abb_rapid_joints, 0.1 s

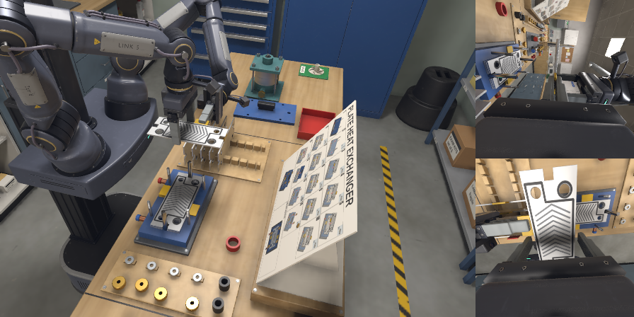R joints -5 18 28 105 -27 72 44, 381 -102 218, 0 -1 -100, 0 -100 1, 91. L joints 29 50 40 114 65 46 -56, 417 -48 210, 1 -100 0, 0 0 100, 3. Torso joints 481. Base. Camera 668 -753 756, -15 72 -67, 97 24 4
T_ROB_R: MoveAbsJ [-4.6,17.6,27.8,105.5,-26.9,72.2,43.5], vmax, fine, tool0;
T_ROB_R: g_MoveTo 91.2;
T_ROB_L: MoveAbsJ [28.7,49.8,40.5,113.8,64.7,45.5,-55.7], vmax, fine, tool0;
T_ROB_L: g_MoveTo 3.2;
Set_torso [481.2];
Set_base [0.0,0.0,0.0];

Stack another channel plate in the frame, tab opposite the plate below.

T_ROB_R: MoveAbsJ [-4.7,17.7,27.8,105.4,-26.9,72.3,43.6], vmax, fine, tool0;
T_ROB_R: g_MoveTo 50.5;
T_ROB_L: MoveAbsJ [28.7,49.9,40.5,113.8,64.8,45.6,-55.8], vmax, fine, tool0;
T_ROB_L: g_MoveTo 0.0;
